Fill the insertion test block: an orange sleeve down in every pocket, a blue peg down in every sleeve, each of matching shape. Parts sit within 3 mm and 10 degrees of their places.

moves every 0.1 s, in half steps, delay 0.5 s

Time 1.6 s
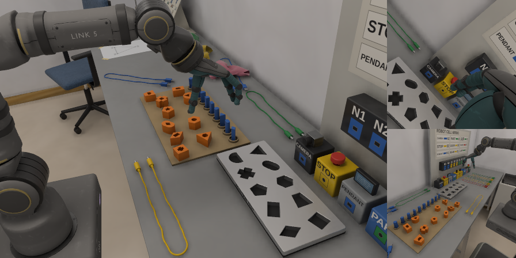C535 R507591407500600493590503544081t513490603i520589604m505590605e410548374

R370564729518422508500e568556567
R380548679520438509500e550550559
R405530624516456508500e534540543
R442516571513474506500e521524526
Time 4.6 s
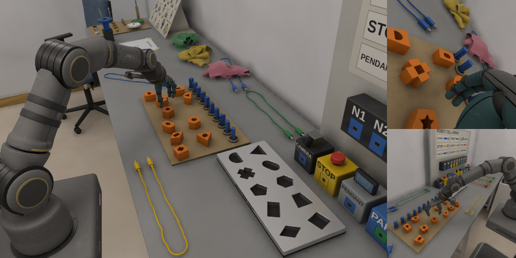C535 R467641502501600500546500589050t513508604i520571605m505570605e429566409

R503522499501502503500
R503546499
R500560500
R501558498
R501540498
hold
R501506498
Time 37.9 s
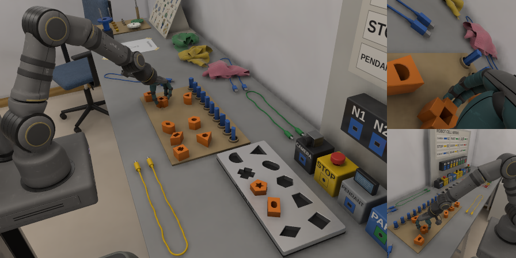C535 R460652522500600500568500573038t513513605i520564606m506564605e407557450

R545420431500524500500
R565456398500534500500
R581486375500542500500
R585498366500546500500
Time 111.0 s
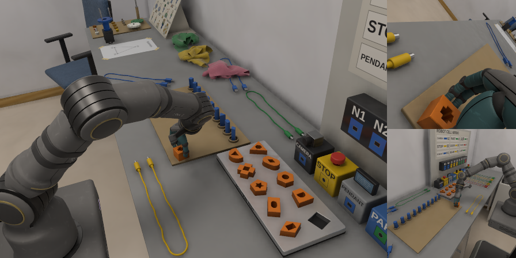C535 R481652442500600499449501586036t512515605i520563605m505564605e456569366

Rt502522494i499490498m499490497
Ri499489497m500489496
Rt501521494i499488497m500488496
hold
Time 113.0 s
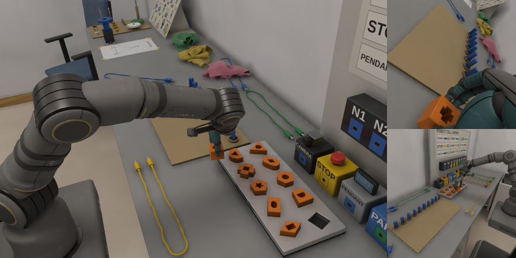C535 R513635416499600500501500600030t513518605i520560605m506560605e450564356

R631506390499566497500
R630508391499564497500
R622516399499560497500
R589536425501544498500
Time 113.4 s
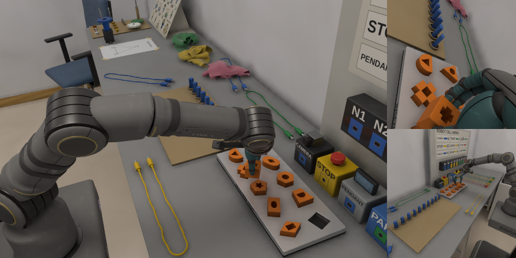C535 R534636398499600501537499593030t513518605i520560605m506560605e455569353

R554552457498528499500
R525546481
R509526495
hold
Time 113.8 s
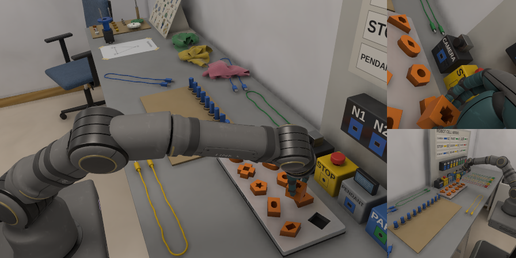C535 R556637379500600502568499573030t513518605i520560605m506560605e463579353

R500502500501500498500
hold
hold
hold
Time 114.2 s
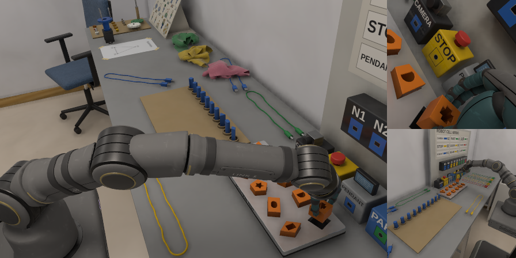C535 R562644374500600501577499564030t513518605i520560605m506560605e467586353

R499500502
R501504503499502502500
R501508503
R502512501499502502500
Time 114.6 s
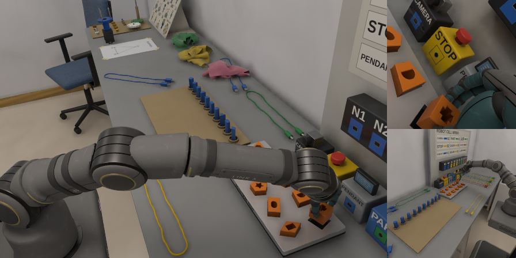C535 R562645374501600501577499564030t513518605i520560605m506560605e467586353

R502512501499502502500
R502512501499502502500
R500512500
R500512500
R500512500
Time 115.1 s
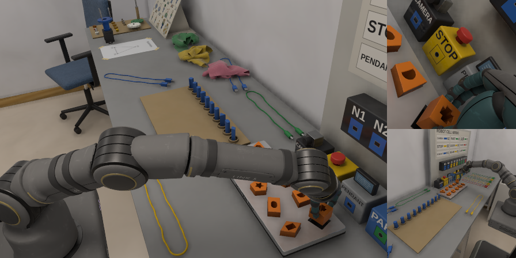C535 R563646374500600501577499564030t513518605i520560605m506560605e467586353

R500512500
R500512500
R500512500
R500512500
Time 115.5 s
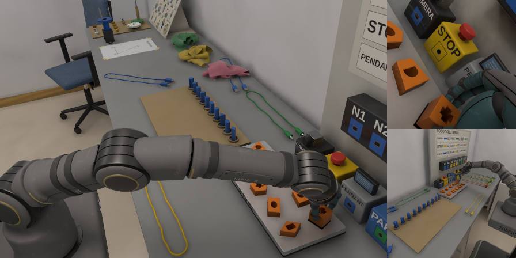C535 R563648374499600501578500563030t513518605i520560605m506560605e468587354

R500512500t503522494
R500510500
hold
hold
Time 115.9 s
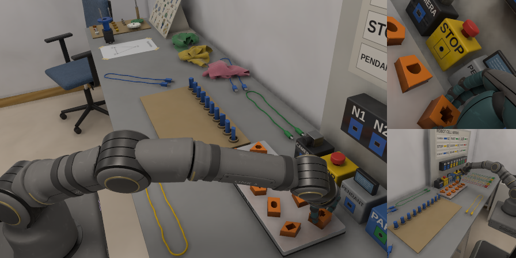C535 R563650374499600501578500563030t513518605i520560605m506560605e468588353

hold
Rt501511498i499495499m499494499
R500498500t500499500i500499500m500499500
Ri500501500m500501500
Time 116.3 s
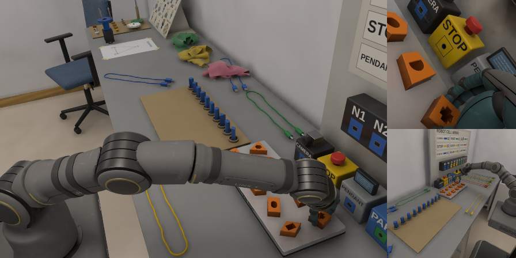C535 R563652374499600501578500563031t513517605i520561605m505561605e468588353

R500496500t500499500i500502500m500502500
R500486500t500499500i500503500m500502500
R500472500t500498500i500503500m500503500
R500454500t500496500i500504500m500504500
R500440500t500497500i500502500m500503500
R500438500
R500446500
R500464500
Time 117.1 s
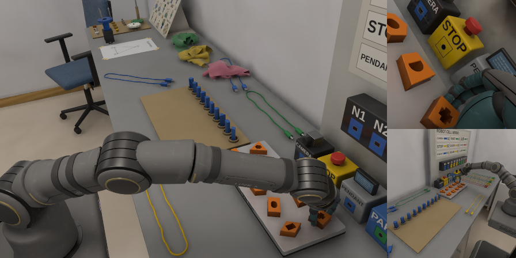C535 R563650374499600501578500563036t513515605i520563605m506563605e468588353

hold
hold
hold
hold
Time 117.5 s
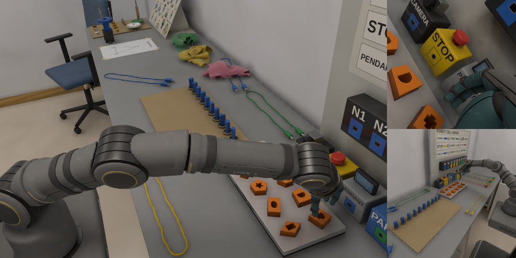C535 R563641374499600501578500563041t513512605i520566605m506566605e467585354

B500503500
B500510500
B500521500
R498498504 B500533500
B500544501
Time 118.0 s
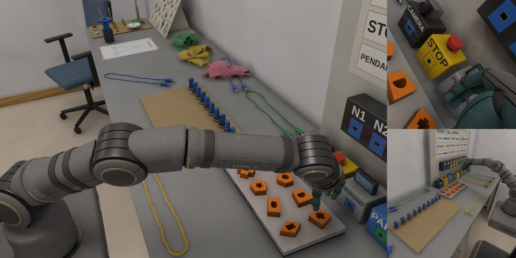C535 R563638374499600501578500563041t513512605i520566605m506566605e467585355

B500552501
B500558500
B500563500
B499566501
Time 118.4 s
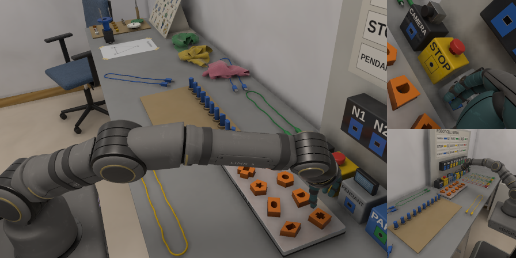C535 R561639380499600501578500563041t513512605i520566605m506566605e464585363

B499566501
B500564500
B500560500
B500554501
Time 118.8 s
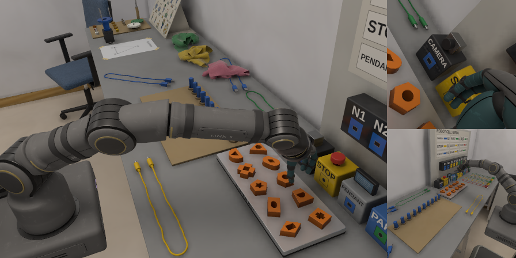C535 R552639402499600501578500563041t513512605i520566605m506566605e455585386

B500546501
B500537500
B500526500
B500515500
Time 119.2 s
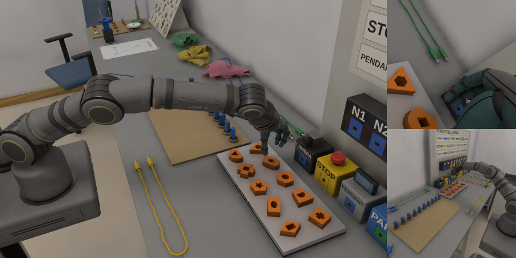C535 R542638429499600501578500563041t513512605i520566605m506566605e445585412

hold
hold
hold
hold
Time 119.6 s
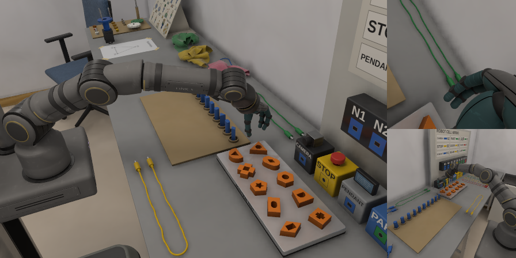C535 R535638447499600500578500563041t513512605i520566605m506566605e439585427

hold
hold
R490500522500496500500t500504500i500498500m500497500
R476500549500490500500t500506500i500495500m500495500
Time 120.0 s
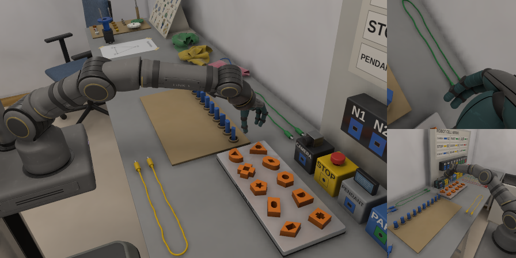C535 R535639448499600501578500563041t513512605i520566605m506566605e439585428

R461500585500484500500t500506500m500495500
R448500612500480500500t500506500i500495500m500494500
R439502630500476500500t500503499i500499500m500498499
R435502639500474500500t501509498i499496499m500495498
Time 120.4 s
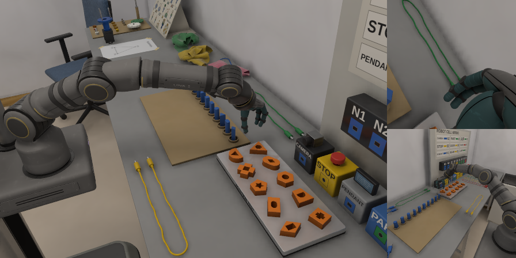C535 R534639449499600501577500564040t513513605i520565605m506566605e438584429

R434502641500472500500t500502500i500499500m500499500
R433502643500472500500t500508498i500496499m500496499
R433504643500472500500t499497501i500500501m500501501
R433504643500472500500
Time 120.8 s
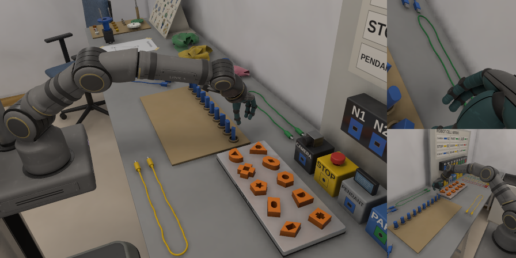C535 R527639466499600500570500571028t513519605i520560605m506559605e435578432

R432502640500474500500
R432502640500474500500
R434502641500474500500
R433504643502472501500
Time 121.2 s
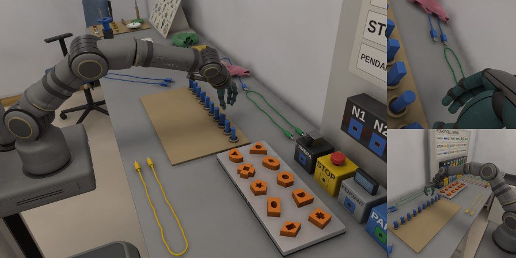C535 R516639489500600500558500581019t513525603i520557605m506556604e432573439

R435502639502472501500
R435502633500474500500
R446502612501478498500
R458502586501484498500
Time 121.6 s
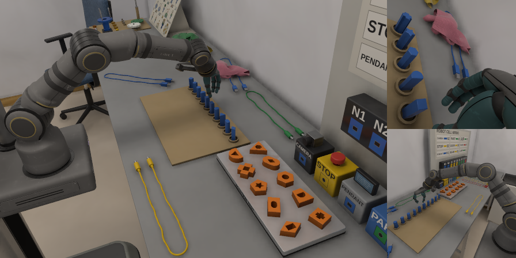C535 R505640513500600499545501589025t512521605i520558606m506558605e432573448

R475500552
hold
hold
R500500500
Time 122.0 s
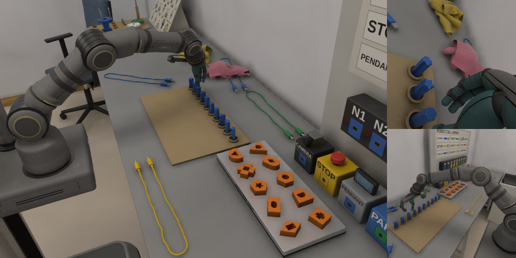C535 R494641535500600499531501595025t512521605i520558606m506558605e431578459

hold
hold
R501514498500498500500
R501528498
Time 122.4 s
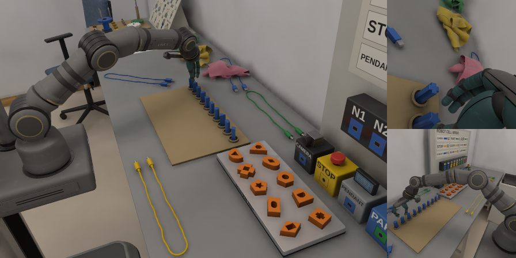C535 R491641542500600500527500596025t512521605i520558606m506558605e431579463

R501538498
R501536498
R500526500
hold
hold
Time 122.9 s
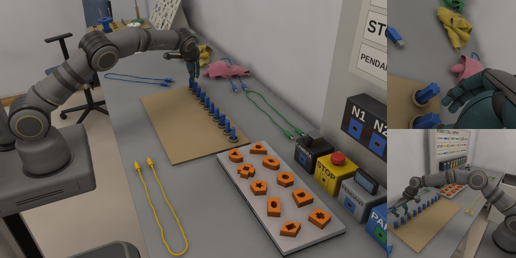C535 R491643542500600500527500596025t512521605i520558606m506558605e432580463

hold
hold
Rt500506500i500494500m500495500
hold
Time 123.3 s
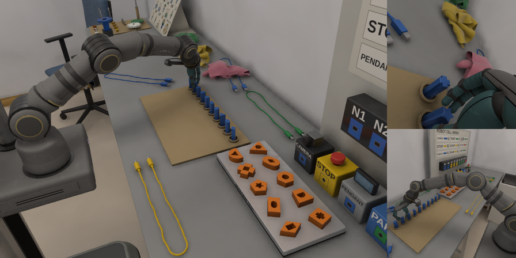C535 R491648542500600500526500596025t512521605i520558606m506558605e433582463

Ri500494500m500495500
Rt500505500i500493500m500495500
Rt500505500i500494500m500495500
Rt500505500i500493500m500495500
Rt501500500i500496500m500495500
Rt501504499i500496499m500499500
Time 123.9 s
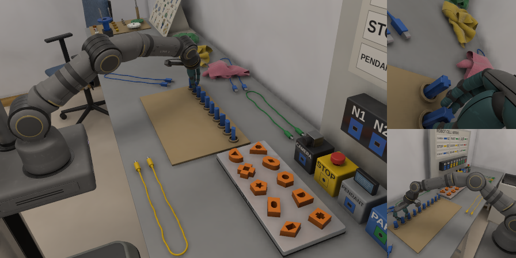C535 R491648542500600500527500596016t512525605i520553606m506554605e433582463

Rt501509497i499496497m499498498
Rt501514495i499495497m499497497
Ri498494497
Rt502512496m500496498
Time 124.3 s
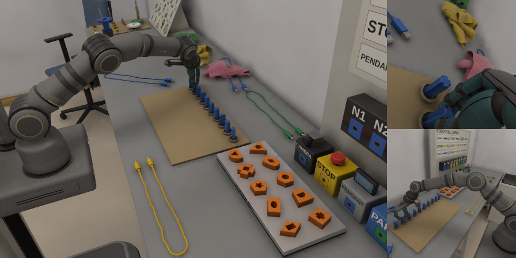C535 R491648542500600500527500596008t512528605i520548607m506549606e433582463

Ri498493498m500495498
hold
hold
R501470498
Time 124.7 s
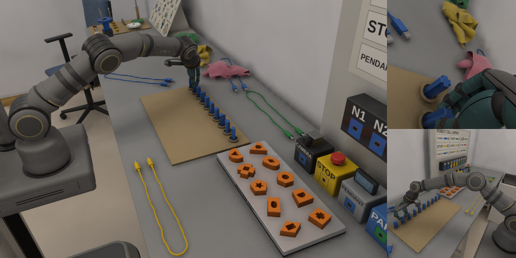C535 R491648542500600500527500596006t512530604i521548606m505549605e433582463

R501442494
R506408478502506501500
R511398454501514503500
R524420414502528501500
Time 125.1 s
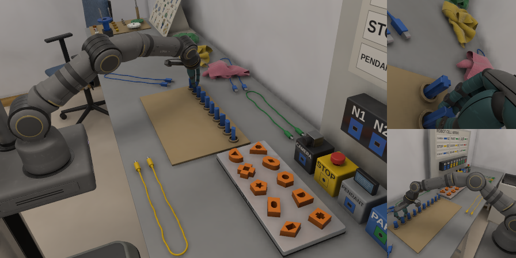C535 R491648542500600500527500596006t512530604i520548606m505549605e433582463

R535456377500540500500
R543486352500548500500
R546498340500552500500
R547502338500552500500
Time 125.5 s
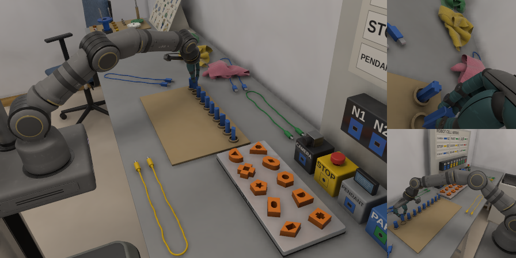C535 R492638540500600500528500596006t512530604i520548606m505549605e430577461

R545502338500552500500
R545504339499552502500
R545502339500554500500
R546502340500554500500
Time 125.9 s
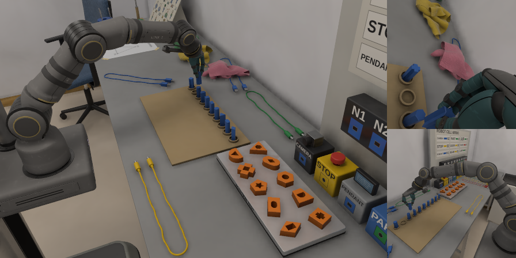C535 R497631521500600501549499587006t512530604i520548606m505549605e424566450

R546502340500552500500
R546504340500552500500
R546504340500552500500
R546502340500552500500
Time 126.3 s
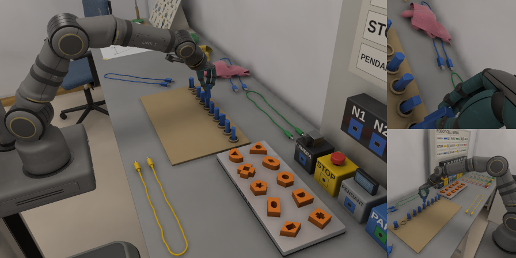C535 R505631494500600501572499569006t512530604i520548606m505549605e419561442

R546502340498552499500
R545502339498554499500t501510497i499492497
R546504340498554499500
R546504340498552499500
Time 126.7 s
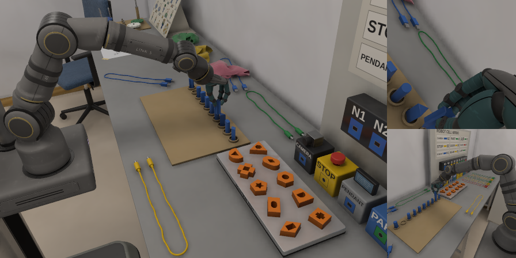C535 R513632468501600502590499544006t512530604i520548606m505549605e418560438

R546504340499552497500
R545502342499552497500
R542504349499550497500
R534516379498540499500
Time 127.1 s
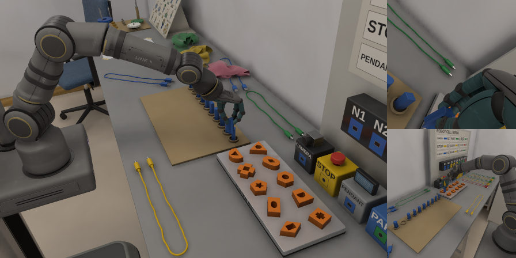C535 R520632441501600501599499515006t512530604i520548606m505549605e421562435

R524526414498528499500
R515524452498516499500
hold
Rt502511496
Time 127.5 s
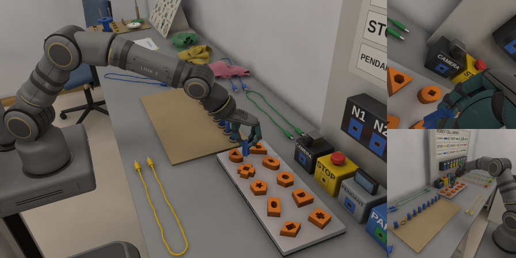C535 R528633415502600501599498485006t512530604i521547606m505549605e427568431

hold
hold
hold
hold
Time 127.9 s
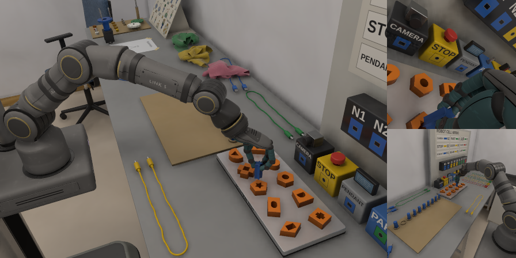C535 R532636401502600500595498470006t512530604i521547606m505549605e432574429

R499500502
hold
hold
hold
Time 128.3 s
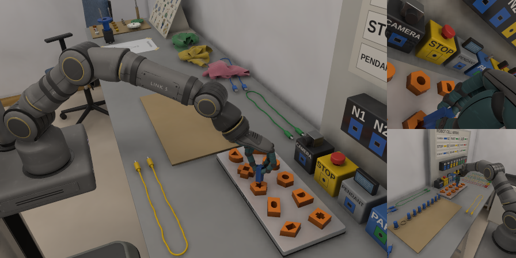C535 R532637401503600500595497469006t512530604i521547606m505549605e432574429

hold
R502502501500502500500
R502508501500504500500t503511497i498492497
R502512501501506498500
R502514501501506498500
R502514501
R500514500
R500514500498502499500
